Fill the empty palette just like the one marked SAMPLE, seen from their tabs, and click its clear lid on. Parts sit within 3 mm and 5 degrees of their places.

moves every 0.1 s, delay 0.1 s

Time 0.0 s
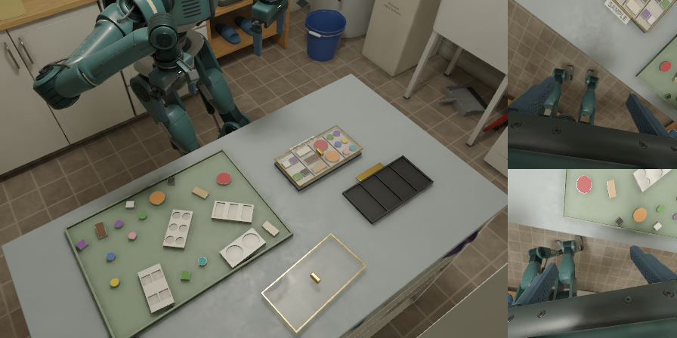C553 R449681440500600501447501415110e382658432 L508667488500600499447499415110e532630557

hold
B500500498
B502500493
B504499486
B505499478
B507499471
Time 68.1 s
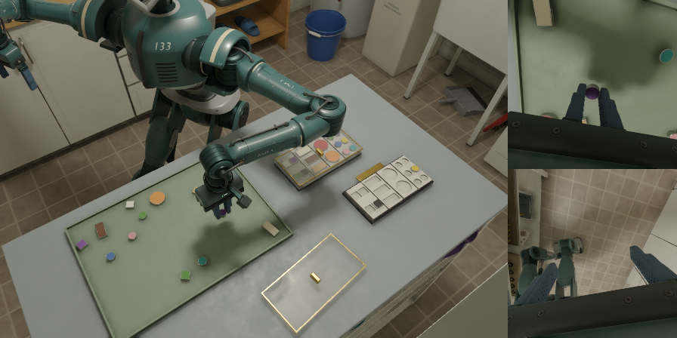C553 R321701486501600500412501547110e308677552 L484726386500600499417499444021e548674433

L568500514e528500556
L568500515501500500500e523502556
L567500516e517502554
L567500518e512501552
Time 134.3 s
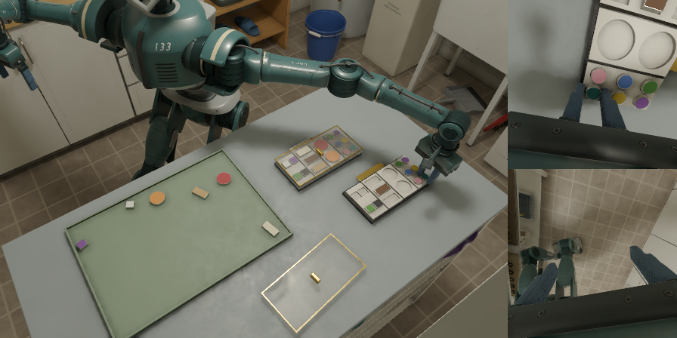C553 R321701486501600500412501547110e308678552 L622734420501600500445501583025e559676462

hold
L500497500
L500490500
L496482500500499500500
L488477499500498500500
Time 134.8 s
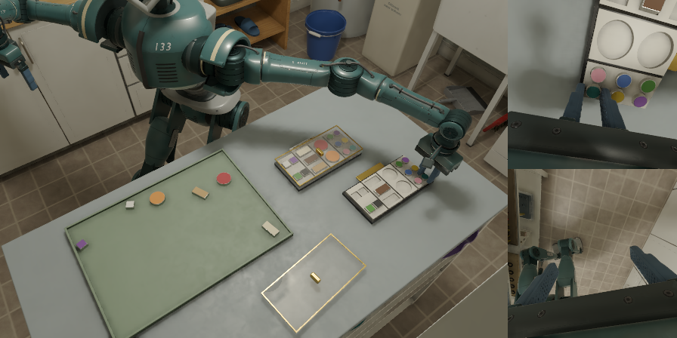C553 R321701486501600500412501547110e308678552 L622731420501600500445501583025e559674463

L476481498500497500507
L463491497500495500500
L451498496500493500500
L441500494500492501500
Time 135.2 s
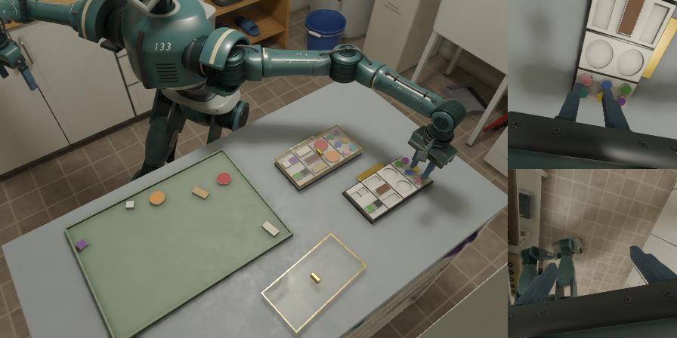C553 R321701486501600500412501547110e308678552 L610725419502600500440501580032e560672478

L435501494500491501500
L433501494500490501500
L432501494501490501500
L433500493501491502500
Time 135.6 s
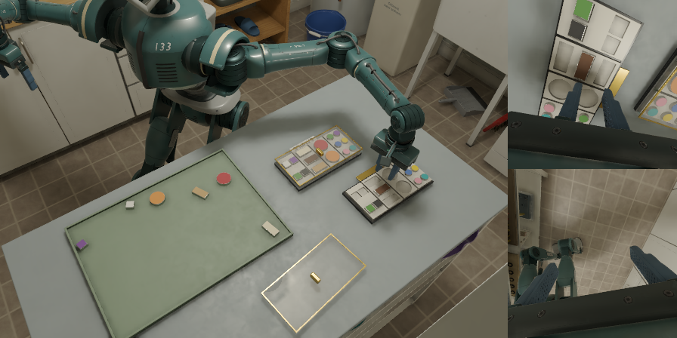C553 R321701486501600500412501547110e308678552 L587725417502600500431502572032e559671487

L433500493500491502500
L433501493500490501500e501503497
Re500498501 L433501493500490501500
L433501492500491501500
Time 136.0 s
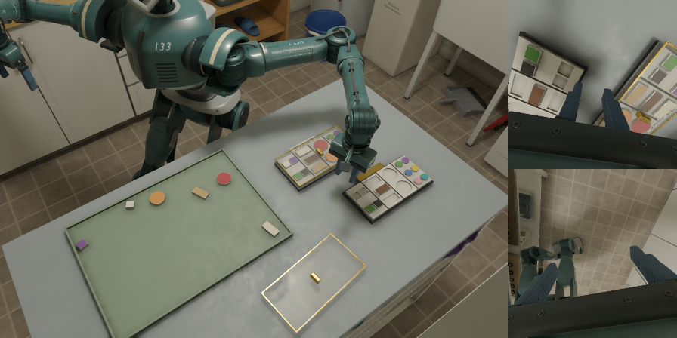C553 R321701486501600500412501547110e308677552 L555725413502600500420501561032e559671488

L433501492500491501500
L433500492500491501500
L433500493500491501500
L434500493500490501500
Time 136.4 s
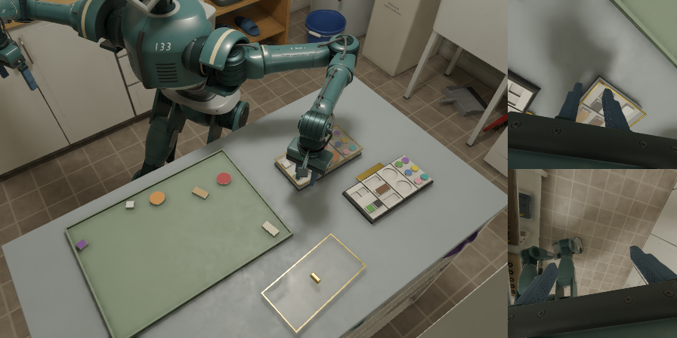C553 R321701486501600500412501547110e308678552 L527725410501600500413501550032e560671476

L434500492500490501500
L434500492500491501500
L434500493500491501500
L434500493500491500500
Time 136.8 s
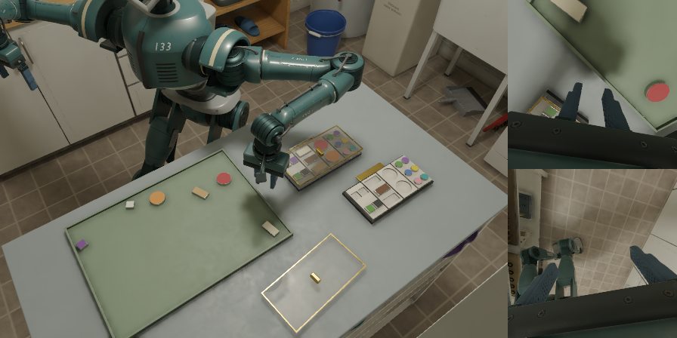C553 R321701486501600500412501547110e308678552 L499725408500600500407500537032e557671451

L434500492500491500500
L434501492500490501500
L434501492500490501500e454506437
Re500500500 L434500493499490501500e447502443
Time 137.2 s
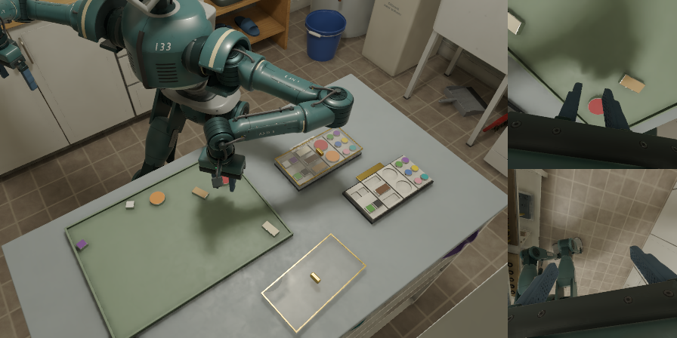C553 R321701486501600500412501547110e308677552 L470725405500600500403500524032e540675422

L434499492499491501500
L434500492499491500500
L434500492500491500500
L434500493499490501500
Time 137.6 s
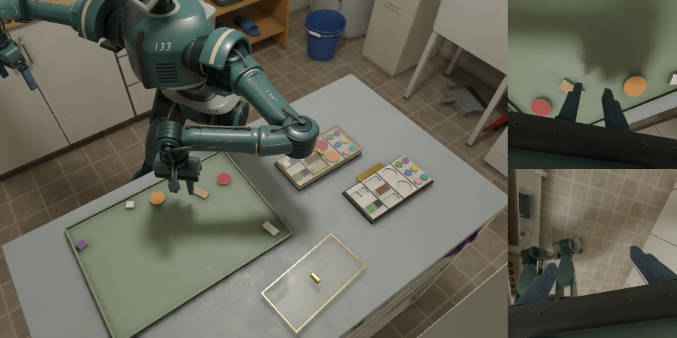C553 R321701486501600500412501547110e308678552 L446725402500600500401500512032e521676406

L438502493499491501500
L446505493499492501500e448500488
Re500500500 L457510494500494501500e460501493
L470514496500496501500
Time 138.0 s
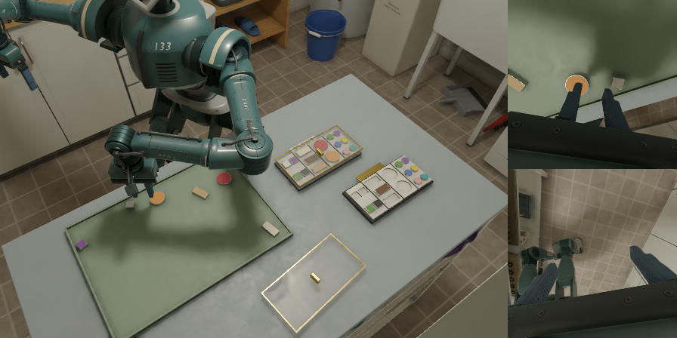C553 R321701486501600500412501547110e308677553 L417726400500600500400500498032e491677396

L483513497500497501500
L493506498
hold
hold
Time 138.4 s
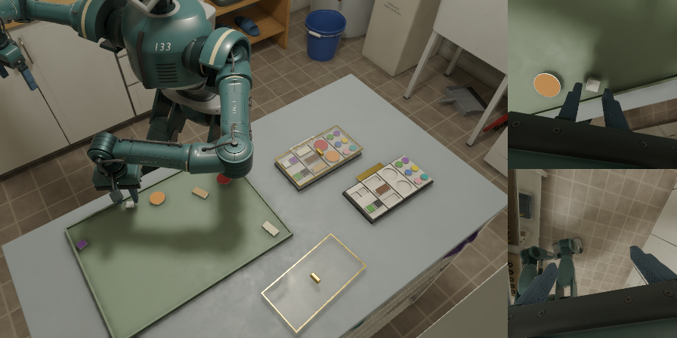C553 R321701486501600500412501547110e308678552 L411730399499600500400499495032e487679396

hold
L500507500
L500515500
L500516500
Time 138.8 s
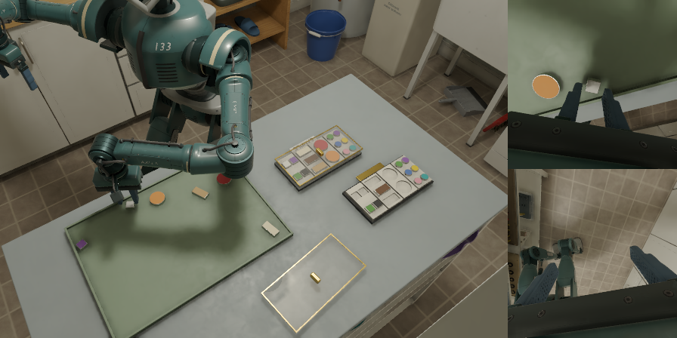C553 R321701486501600500412501547110e308678552 L411732399499600500400499495032e487679396

L500511500
L500505500
hold
hold
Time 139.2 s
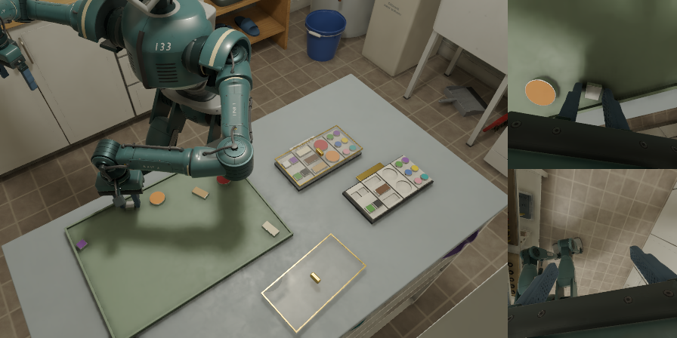C553 R321701486501600500412501547110e308678552 L411736399499600500400499495032e487682396

L500500500500500500481
hold
hold
hold
hold
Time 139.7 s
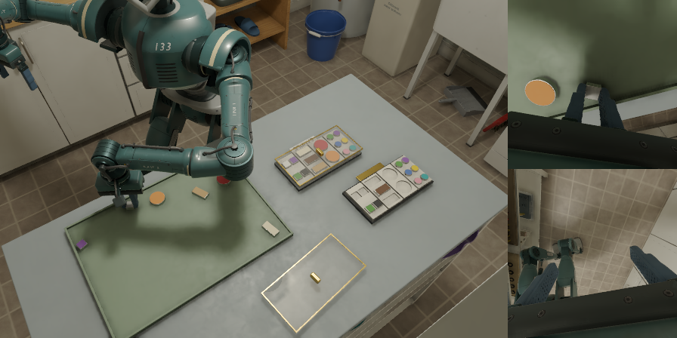C553 R321701486501600500412501547110e308678552 L411736399499600500400499495021e487682396

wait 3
L500493500
L502486500
L509479500
L518476501500498500500
